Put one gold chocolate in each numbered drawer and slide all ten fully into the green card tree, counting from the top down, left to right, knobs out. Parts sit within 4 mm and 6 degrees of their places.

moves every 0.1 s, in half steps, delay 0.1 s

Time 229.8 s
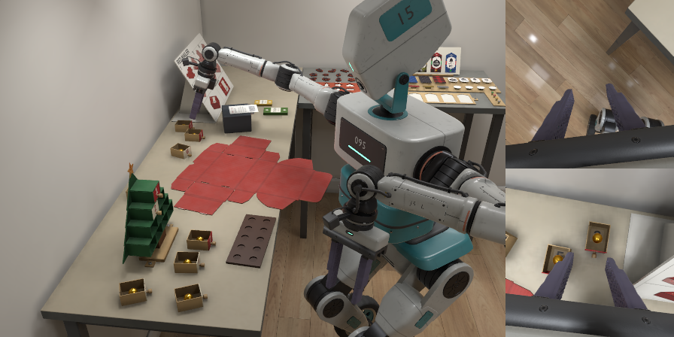C531 R435695691467594504513501599056e527650665 L544695443488598488430500572057e616631412

R490514505502502501500
hold
R499500497
R499500497
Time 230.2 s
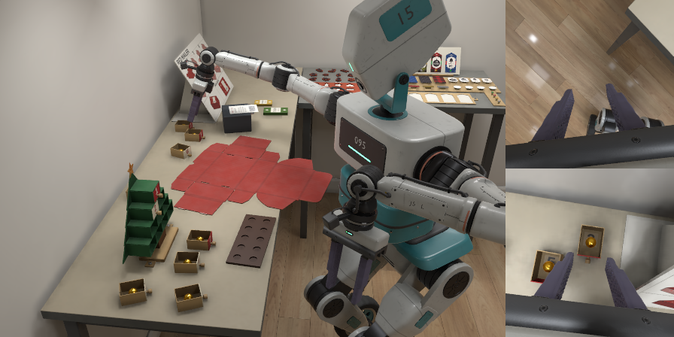C531 R433699693467594505514500599056e525649664 L544695443488598488430500572057e616631412

hold
hold
R496510499
R492522499
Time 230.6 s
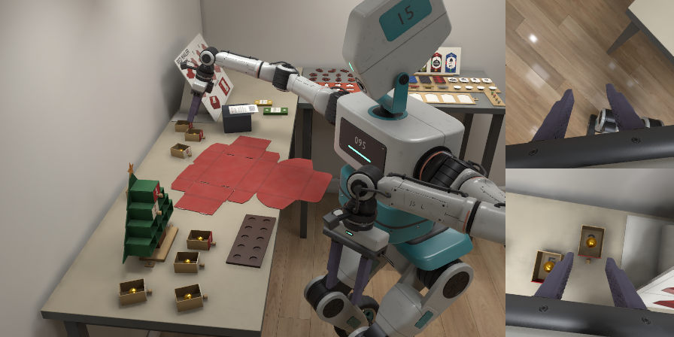C531 R433699693466594505514500599056e525650664 L544695443488598488430500572057e616631412

R487538502
R483548501499500502497
R487542502
R491528503
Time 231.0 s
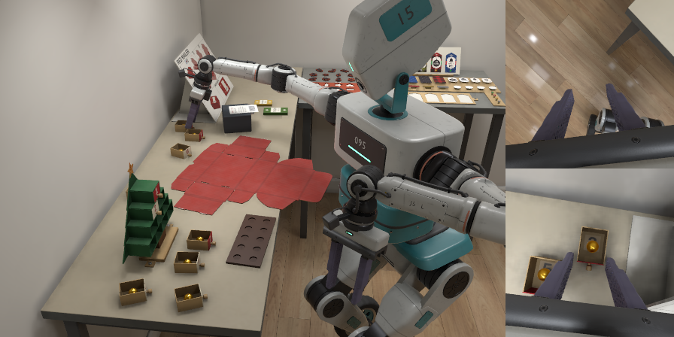C531 R430708693466594505514500599056e523650663 L544695443488598488430500572057e616631412

R495514503
R498506499500500500497
hold
R500500500500500500497
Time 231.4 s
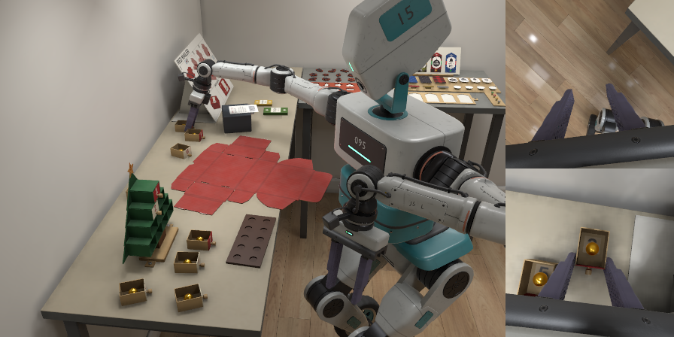C531 R429711693466594505514500599050e522651662 L544695443488598488430500572057e616631412

hold
R500500500500500500497
hold
hold
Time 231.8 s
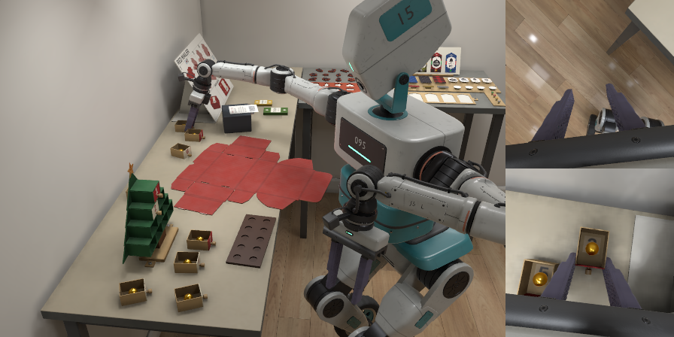C531 R429711693466594505514500599046e522651662 L544695443488598488430500572057e616631412

hold
R500494500 L492500504500502500500
R500484500 L479502512499506502500
R509472497 L458504524499512504500
R525460494 L432504538498520506500
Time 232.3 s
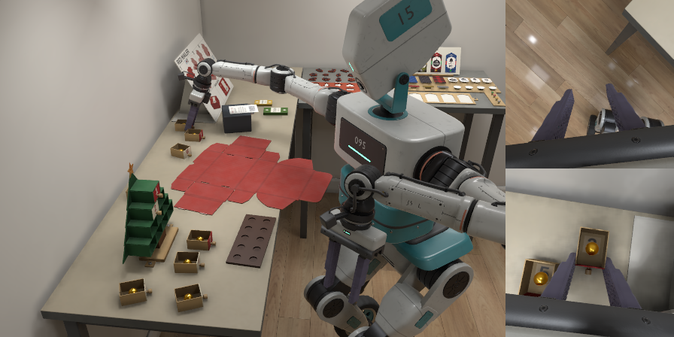C531 R429709694466594505514500599046e522650662 L542695444487598488432500573057e614630412

R542452487 L416506550496526507500
R556446477 L407506555495530509500e411472525
R559448457499502502500 L403506556497530509500e414478530
R553458431 L402506558497530509500e415488533
